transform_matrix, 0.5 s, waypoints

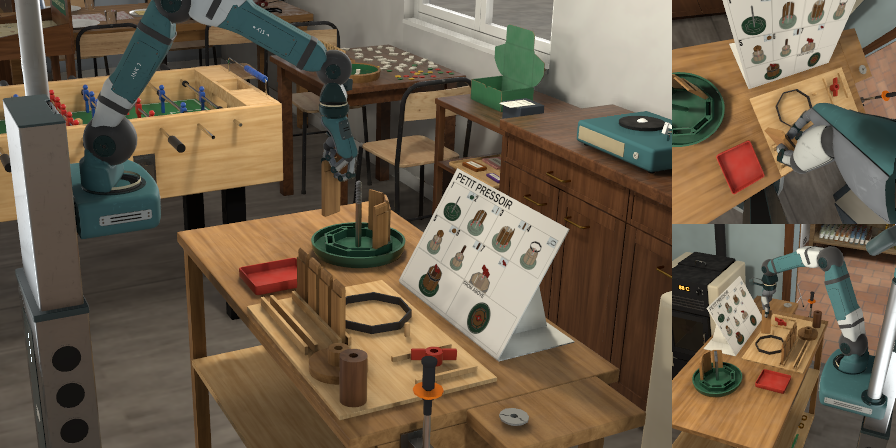R 495 -176 1164, -26 54 -80, 35 -72 -60, 0, tips 16 52 116, 16 77 108, 5 41 64. Base. Camera -367 -2143 1882, 38 85 -37, 91 -41 0
matrix: 0.899 0.348 -0.265 0.495 0.437 -0.718 0.542 -0.176 -0.002 -0.603 -0.797 1.164; gripper: 0.000; thumb: 0.016 0.052 0.116; index: 0.016 0.077 0.108; middle: 0.005 0.041 0.064
base: 0.000 0.000 0.000

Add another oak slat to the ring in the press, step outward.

matrix: 0.163 0.785 -0.598 0.561 0.987 -0.131 0.098 -0.079 -0.002 -0.606 -0.795 1.163; thumb: 0.018 0.060 0.110; index: 0.016 0.073 0.108; middle: 0.005 0.041 0.065
